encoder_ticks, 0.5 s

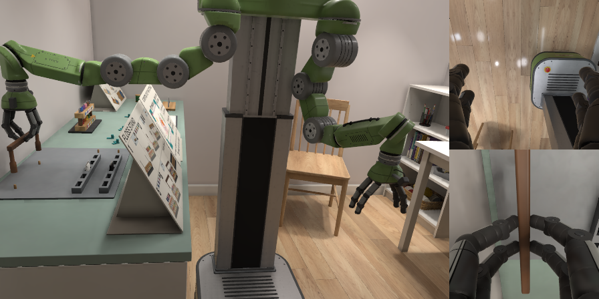R joints 90 56 20 25 135 127 -46, 85 -818 144, 0 0 -100, -2 100 0, 8, tips 18 -12 146, 18 12 146, -18 12 146, -18 -12 146. L joints 20 -36 56 93 61 -149 131, 351 293 23, 0 0 -100, 0 -100 0, 126, tips 18 74 147, 18 -74 147, -18 -74 147, -18 74 147. Torso joints 683. Base. Camera 1199 -318 502, -93 14 -33, 12 99 6
3067,2687,2280,2334,3582,3491,1525,8,18,-12,146,18,12,146,-18,12,146,-18,-12,146,2274,1637,2688,3105,2740,355,3538,126,18,74,147,18,-74,147,-18,-74,147,-18,74,147,683,0,0,2048

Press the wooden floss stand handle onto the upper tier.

3115,2610,2503,2285,3461,3667,1355,0,18,4,138,18,-12,134,-18,-13,133,-18,13,133,2274,1637,2688,3105,2740,355,3538,126,18,74,147,18,-74,147,-18,-74,147,-18,74,147,683,0,0,2048
